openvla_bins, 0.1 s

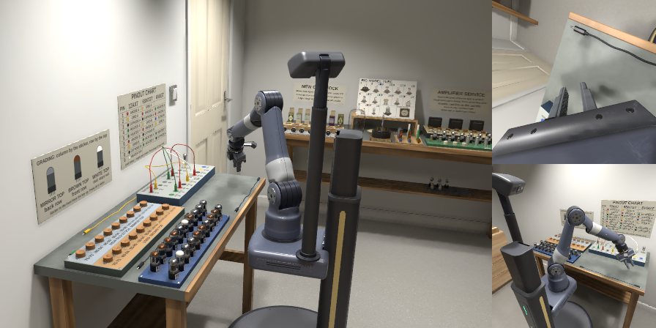R -44 16 2278, 0 71 71, 44 63 -63, 25. Base. Camera 767, 3 -96 -29

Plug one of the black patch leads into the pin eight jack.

135 128 130 129 122 117 66 128 128 128
